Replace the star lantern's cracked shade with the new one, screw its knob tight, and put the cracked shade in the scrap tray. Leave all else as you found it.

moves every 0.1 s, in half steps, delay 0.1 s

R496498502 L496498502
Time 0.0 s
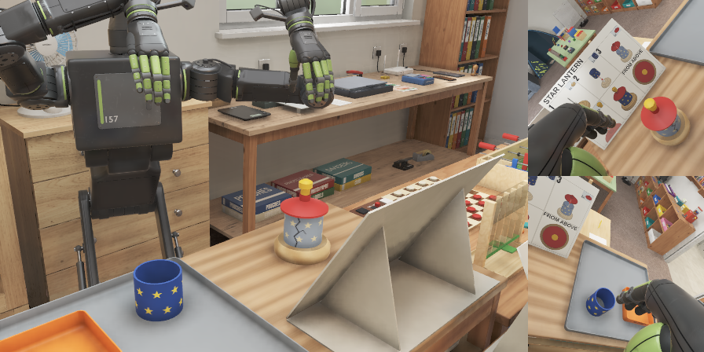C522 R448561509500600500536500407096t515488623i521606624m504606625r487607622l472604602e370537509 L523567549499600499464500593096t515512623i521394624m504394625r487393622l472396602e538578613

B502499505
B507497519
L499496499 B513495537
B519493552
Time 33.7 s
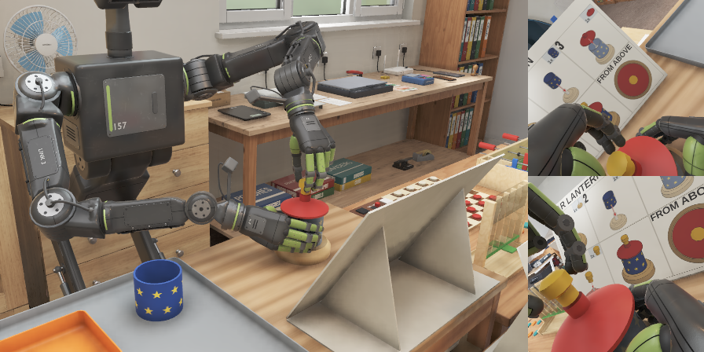C522 R524631505574534558562499422077t516501625i522593626m505594625r488593622l473595607e398622491 L524605505500600500471500596037t515479624i524427626m506427626r490460566l479461560e529548605

L503500500500580500500e524584500
L501500501500582500500e519594479
L501500501500586500500e508588459
L499500501500596500500e494566435
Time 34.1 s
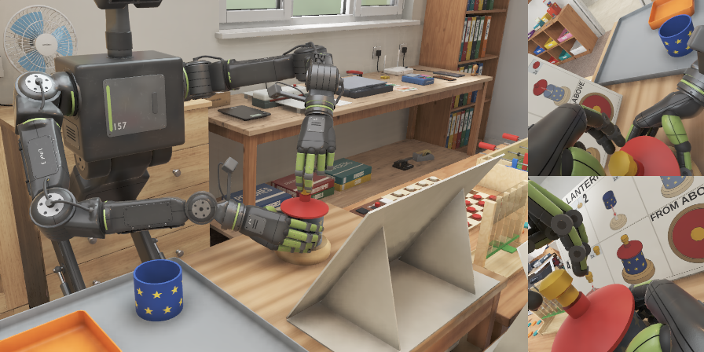C522 R524631505574534558562500422077t516501625i522593626m505594625r488593622l473595607e398622491 L524605505500600500531500595037t515479624i524427626m506427626r490460566l479461560e532566601

L497502500500596500500
L496498499500562500500
hold
hold
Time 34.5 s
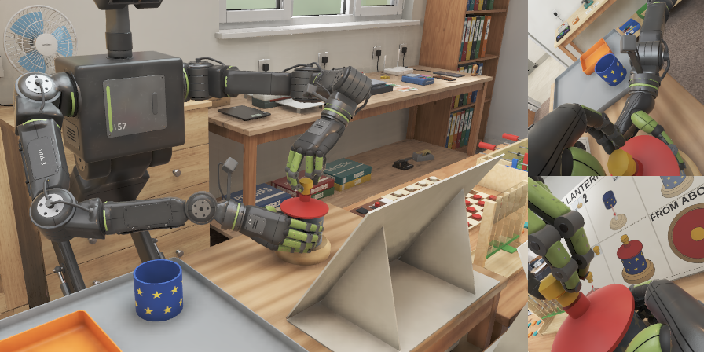C522 R524631505574534558562500422077t516501625i522593626m505593625r488592622l473595607e398622491 L524605505499600500576500565037t515479624i524427626m506427625r490460566l479461560e530571591

L499498501
Lt500494501i500508500m500508500
Lt500499500i500502500m500502500
Lt500492499i499505499m500504499r500500499l500500499
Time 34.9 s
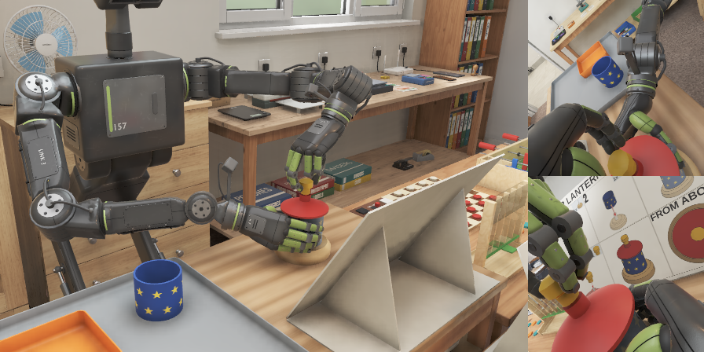C522 R524631505574534558562500422077t516501625i522593626m505593625r488593622l473595607e398622491 L524605505500600500576500565030t515476625i524431626m506431626r490460566l479461560e530571591

L500498500500496500500t500495500i500506500m500506500r500501500l500501500
L500498500500494500500t500497500i500505500m500505500r500500501l500500501
L497498500499490499500t500501500i500501500m500501500r500500501
L499500501499482499500t501492498i499503499m500502498r500499499l500499499
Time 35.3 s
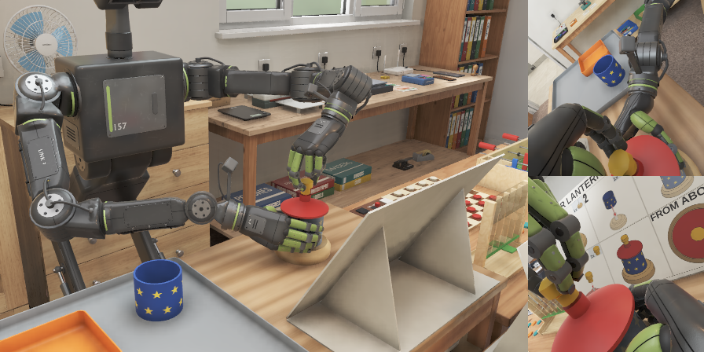C522 R524631505574534558562500422077t516501625i522593626m505594625r488593622l473595607e398622491 L524605505500600500574500567025t515474625i524434626m507434626r490460566l479461560e530571592

L499498501500472500500t501484496i499506498m499505497r500500497l501500497
L499498501500462500500t502481495i499508498m499508497l501500497
L499498499500438500500i499508497r500500497l501500497e510480549
L499498499500418500500t502486496i499508498r500500497
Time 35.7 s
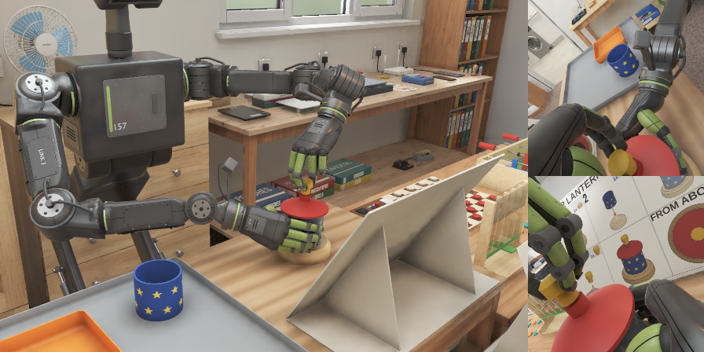C522 R524631505574534558562500422077t516501625i522593626m505594625r488593622l473595607e398622491 L524605505500600500555500584023t515472624i524434625m506434625r490460564l479461557e532569599

L497498500500412500500t501487497i499506499m500506499r500500497l500500498
L497498500500412500500t501486496i498507498m500506498r500500497l500500498
L497498500500414500500t502484495i498509497m500508497r500500497l500500498e495458506
L499498499500412500500t502482494l500499498
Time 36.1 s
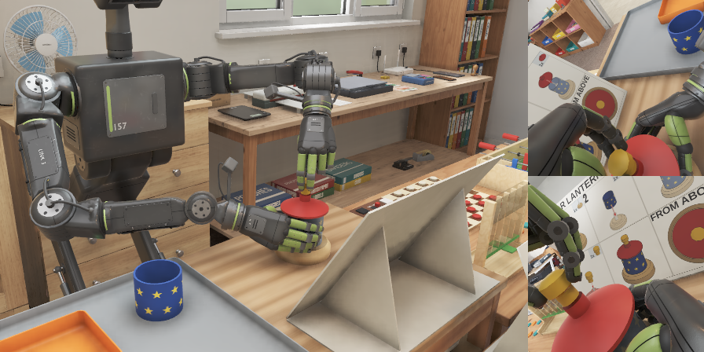C522 R524631505574534558562499422077t516501625i522593626m505593625r488593622l473595607e398622491 L524605505501600500492500600023t515472624i524434625m506435625r490460560l479461555e532561605

L499498499501412501500r500499498l500499498e487460470
L497498500501406501500t502482495m500508497r500499498l500499498
L497498500500398500500e475466432
L499498499500390500500
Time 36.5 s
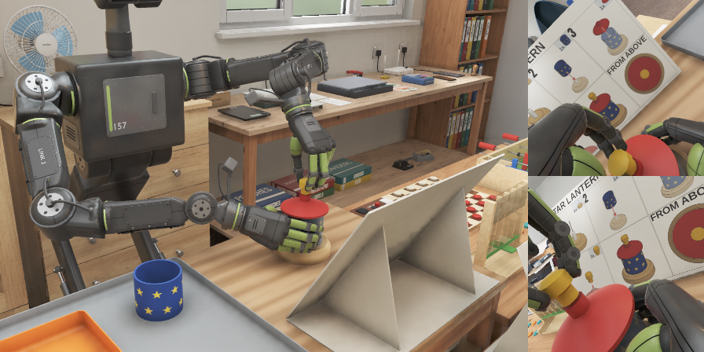C522 R524631505574534558562500422077t516501625i522593626m505593625r488592622l473595607e398622491 L524605505500600500431500572023t515472624i524435625m506435625r491459557l479459552e529554596

L499498499503388500500r499499499l500499499
L499498499503388500500e452488403
L497498500503388500500e444486407
L497500500503390500500r500498499e432474412
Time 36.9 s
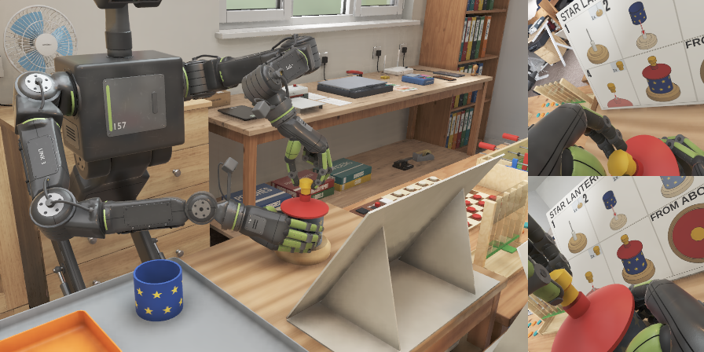C522 R524631505574534558562499422077t516501625i522593626m505594625r488593622l473595607e398622491 L524605505500600500400500497023t514473624i524435625m506435625r490458556l478458551e519550577

L497500500503388500500e423476415
L497498500500394500500
L497498500500406500500e450530436
L499500501501420501500e446520443
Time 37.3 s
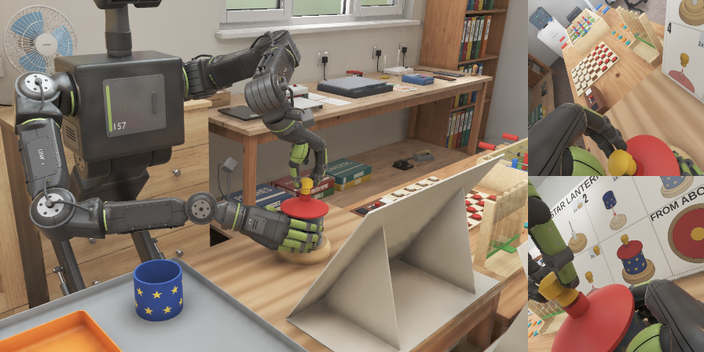C522 R524631505574534558562500422077t516501625i522593626m505593625r488592622l473595607e398622491 L524605505500600500433500426023t514472624i524435625m506435625r490457556l478458551e505550561

L499498501500452500500
hold
hold
hold
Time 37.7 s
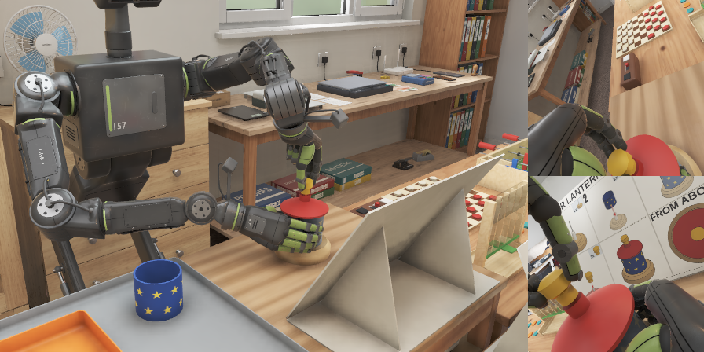C522 R524631505574534558562499422077t516501625i522593626m505594625r488593622l473595607e398622492 L524605505500600500458500409023t515472624i524434625m506435625r490457556l478458551e501551557

hold
Lt502491498i499505499m500504499
L499498501500502500500t500501500i500501500m500501500
L499498501500508500500t500502500i500498500m500498500
L497500500500514500500t500504500i500496500m500496500e499488504
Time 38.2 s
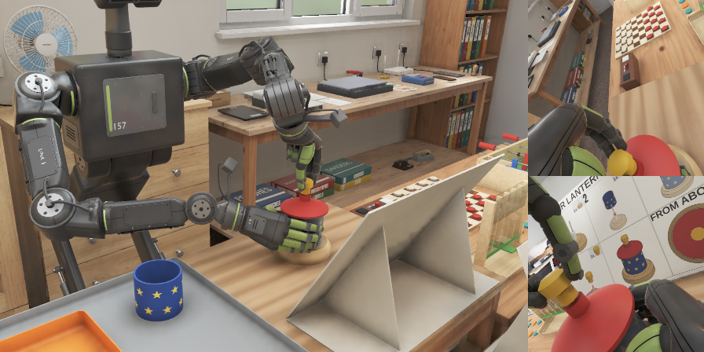C522 R524631505574534558562500422077t516501625i522593626m505594625r488593622l473595607e398622492 L524605505500600500455500411026t515474624i524433625m506434625r490457556l478458551e501551557

L497500500500528500500t500505500i500494500m500493500r500501502l500501501
L499498501500544500500i500494500m500494500r500504503l501503503
L501496501499572501500i500497500m500497500r500501505l501502505
L501498501499596501500r500501504e534452563
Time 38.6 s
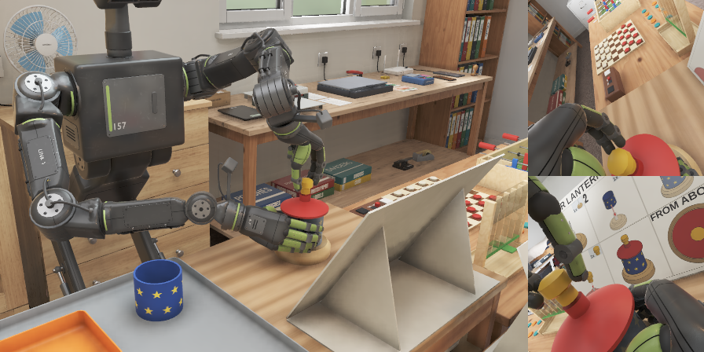C522 R524631505574533558562500422077t516501625i522593626m505593625r488593622l473595607e398622492 L524605505500600500427500432037t515479624i524427625m506427625r490460559l479461554e505544563

L500498503499606499500i500501500r500499505l500500502
L497498503499610499500l500500502
Rm501491500l497500500 L497498500499610501500r500500503e548480587
L497498500499610501500l500500502
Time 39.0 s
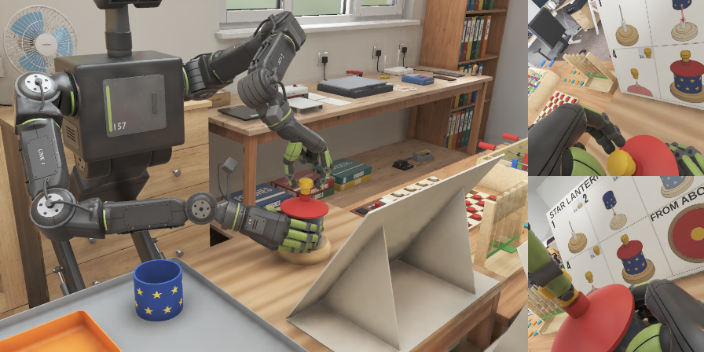C522 R524631505574534558562500422077t516501625i522593626m505594625r488593622l473595607e398622491 L524605505500600500400500508037t515479624i524427625m506427625r490459564l478461557e515537580

L499498501499608501500r500500502
L499498501499606501500r500501501l500500502e547524588
L500500503497600500500r500501501
L501498501497590500500l501500501
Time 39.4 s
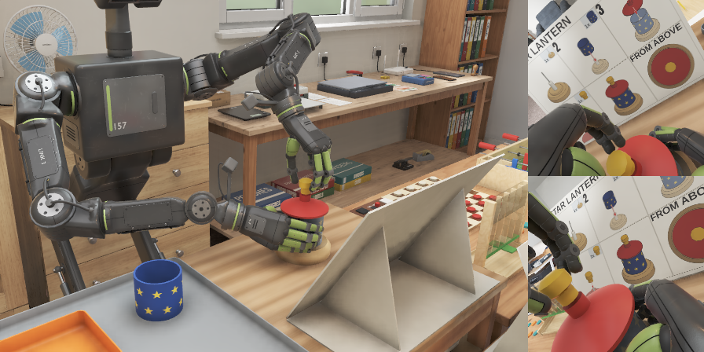C522 R524631505574534558562499422077t516501625i522593626m505594626r488593622l473594607e398622491 L524605505500600500436500577037t515479624i524428625m506427625r490460566l478461559e525541599

L501500501499586501500
L500500500499580501500e520540529
L501500499500578500500e521554513
L501498499500580500500e523580499
